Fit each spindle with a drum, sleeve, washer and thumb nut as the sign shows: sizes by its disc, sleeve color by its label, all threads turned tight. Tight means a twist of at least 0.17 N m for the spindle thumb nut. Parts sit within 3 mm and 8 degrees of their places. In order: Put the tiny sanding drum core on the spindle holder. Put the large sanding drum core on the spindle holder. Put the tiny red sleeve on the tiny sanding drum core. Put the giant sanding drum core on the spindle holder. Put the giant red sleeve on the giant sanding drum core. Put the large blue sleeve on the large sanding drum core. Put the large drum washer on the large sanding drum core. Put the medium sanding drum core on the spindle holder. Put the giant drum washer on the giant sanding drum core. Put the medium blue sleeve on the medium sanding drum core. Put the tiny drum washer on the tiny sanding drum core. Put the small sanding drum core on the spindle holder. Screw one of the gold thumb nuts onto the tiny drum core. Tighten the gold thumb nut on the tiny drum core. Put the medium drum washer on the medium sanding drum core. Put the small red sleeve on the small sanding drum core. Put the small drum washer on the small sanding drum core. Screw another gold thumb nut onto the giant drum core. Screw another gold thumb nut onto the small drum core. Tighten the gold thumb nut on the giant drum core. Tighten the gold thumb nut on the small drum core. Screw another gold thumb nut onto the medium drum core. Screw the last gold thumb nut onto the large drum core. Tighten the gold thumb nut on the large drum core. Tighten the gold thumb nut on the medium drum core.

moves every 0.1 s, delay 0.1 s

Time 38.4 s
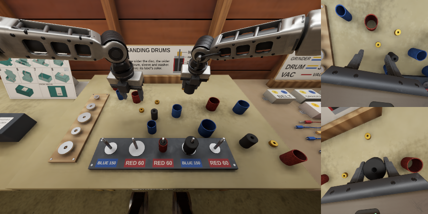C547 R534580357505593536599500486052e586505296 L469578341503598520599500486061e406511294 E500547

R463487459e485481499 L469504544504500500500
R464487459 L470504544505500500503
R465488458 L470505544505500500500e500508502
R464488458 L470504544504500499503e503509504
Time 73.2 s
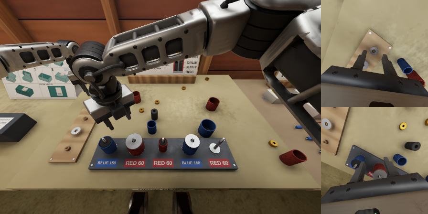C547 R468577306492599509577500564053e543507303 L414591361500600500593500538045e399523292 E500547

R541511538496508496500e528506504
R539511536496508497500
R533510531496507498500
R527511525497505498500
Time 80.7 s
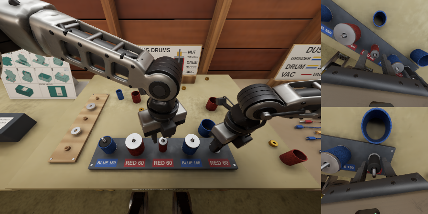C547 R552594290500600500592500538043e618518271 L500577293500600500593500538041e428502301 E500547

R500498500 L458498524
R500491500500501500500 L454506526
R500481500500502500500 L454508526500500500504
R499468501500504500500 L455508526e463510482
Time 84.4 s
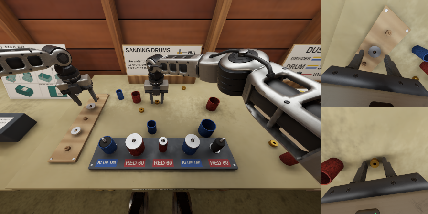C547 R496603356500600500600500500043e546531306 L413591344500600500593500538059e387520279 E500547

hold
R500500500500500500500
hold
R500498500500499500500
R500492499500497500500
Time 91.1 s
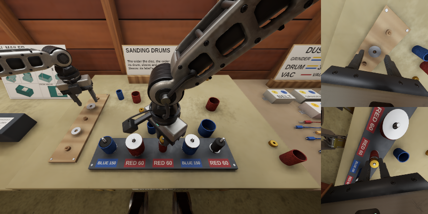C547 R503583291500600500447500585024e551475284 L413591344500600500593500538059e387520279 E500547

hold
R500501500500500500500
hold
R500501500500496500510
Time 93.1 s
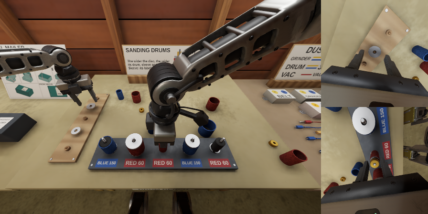C547 R503582291500600500509500400033e567495298 L413591344500600500593500538059e387520279 E500547

R500500500500448500500e503509504
R500500500500448500500
R500500500499448500500
R500500500500448500500
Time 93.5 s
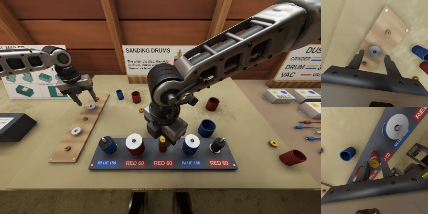C547 R503583291500600500576500435033e569500300 L413591344500600500593500538059e387520279 E500547

R499500500500448500500e502507502
R500500500500447500500
R500500500500447500500
R500500500500448500500e501507502
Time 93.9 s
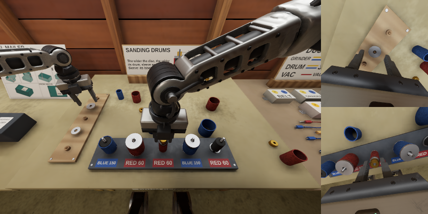C547 R503582291500600500600500506033e570503301 L413591344500600500593500538059e387520279 E500547

R500500500500448500500
R500499500500448500500
R500500500500448500500
R500500500500451500500e500503501
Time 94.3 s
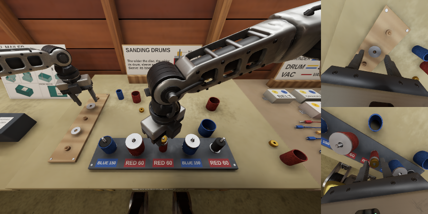C547 R503582291500600500567500574033e571507302 L413591344500600500593500538059e386520279 E500547

R500500500500469500500
hold
hold
R500500500500500500488
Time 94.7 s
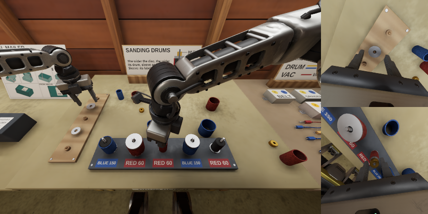C547 R503582291500600500536500593033e572508302 L413591344500600500593500538059e386520279 E500547

hold
hold
hold
R500500500500504500500
R500500500500523500500
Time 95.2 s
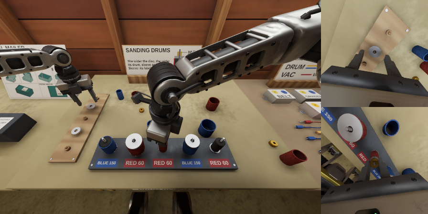C547 R503582291500600500536500593025e572508302 L413591344500600500593500538059e387520279 E500547

R500500500500543499500
R500500500500552499500
R500500500500555500500
R500500500501555500500e497489497
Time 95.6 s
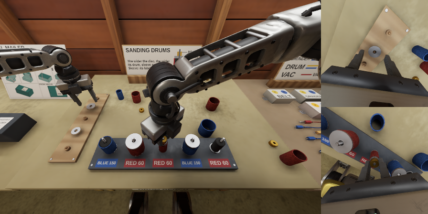C547 R503582291500600500583500555025e571506302 L413591344500600500593500538059e387520279 E500547

R500500500501555500500
R500500500500555500500
R500500500500555500500e497490497
R500500500500555500500
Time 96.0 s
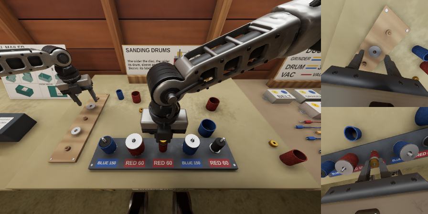C547 R503582291500600500599500487025e570503301 L413591344500600500593500538059e387520279 E500547

R500500500500555500500
R500500500500555500500e496489496
R500500500500555500500
R500500500500555500500
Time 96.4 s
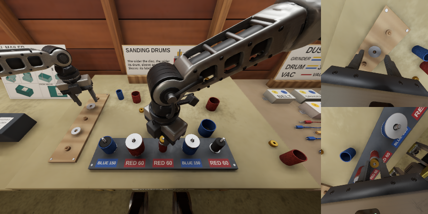C547 R503582291500600500559500419025e569499299 L413591344500600500593500538059e386520279 E500547

R500500500500555500500
R500500500500555500500e493486494
R500500500500555500500
R500500501500555500500
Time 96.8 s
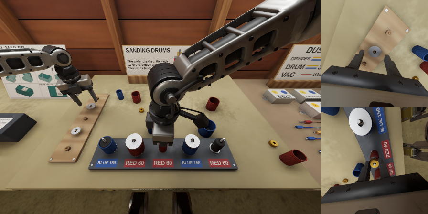C547 R503583291500600500472500404025e566493297 L413591344500600500593500538059e386520279 E500547

R500500501500555499500
R500500501500555499500e490484491
R500500501501556500500
R500500501501555500500
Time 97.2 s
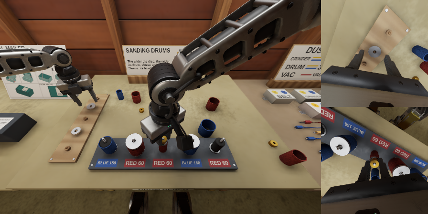C547 R503582291500600499416500446025e563488295 L413591344500600500593500538059e386520279 E500547

R500500501500555500500
R500500501500555500500
R500500501500555499500
R500500501500555499500
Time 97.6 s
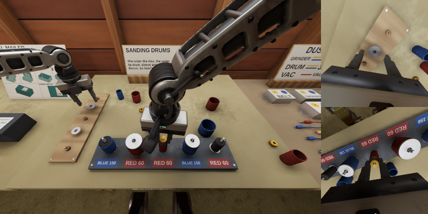C547 R503582291500600500403500524025e559482290 L413591344500600500593500538059e387520279 E500547

R500500501501555500500e481481482
R500500501501555500500
R500500501500551499500
R500500501500532499500
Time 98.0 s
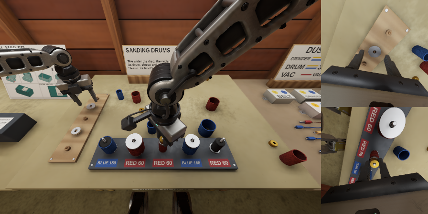C547 R503583291500600500459500591025e550473282 L413591344500600500593500538059e387520279 E500547

R500500501500512500500
hold
hold
R500499501501477500510
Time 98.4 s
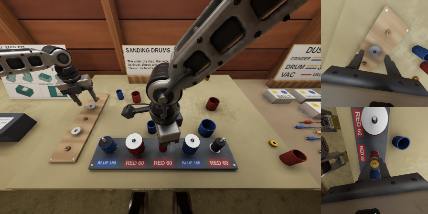C547 R503583291500600500478500598025e549473281 L413591344500600500593500538059e386520279 E500547

R500499501500455500508
R500500500500446500500
R500501499500445500500
R500500499500445500500
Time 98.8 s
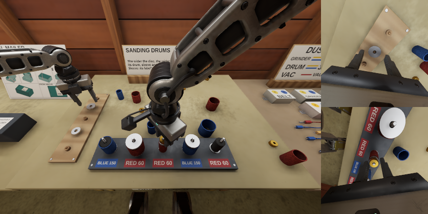C547 R503582291500600500433500574033e553476285 L413591344500600500593500538059e386520279 E500547

R500500500500446500500
R500500500500446500500
R500500500500446500500
R500500500500446500500
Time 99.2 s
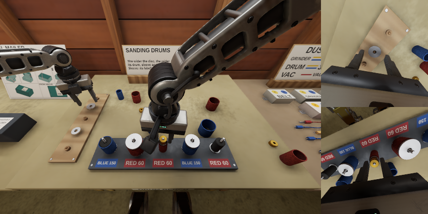C547 R503582291500600500400500502033e560483291 L413591344500600500593500538059e386520279 E500547

R500500500500446500500
R500500500500446500500
R500500500500446500500e507511506
R500500500500446500500
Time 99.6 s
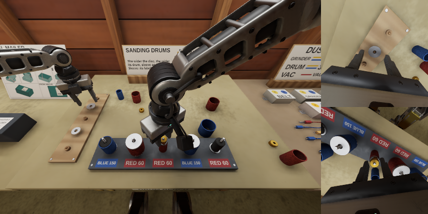C547 R503582291500600500429500430033e565490296 L413591344500600500593500538059e386520279 E500547

R500501500500446500500
R500501500499445500500
R500500500500445500500
R500500500500446500500e504510504
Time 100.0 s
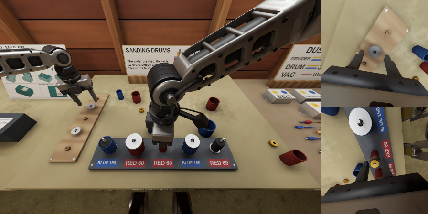C547 R503583291500600500501500400033e567496298 L413591344500600500593500538059e386520279 E500547

R500500499500446500500
R500500500500446500500
R500500500500446500500e503508503
R500500500500446500500
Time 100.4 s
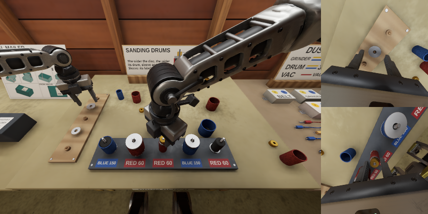C547 R503582291500600500573500431033e569501300 L413591344500600500593500538059e387520279 E500547

R500500500500446500500
R500500500500445500500
R500500500500445500500e501507502
R500500500500446500500
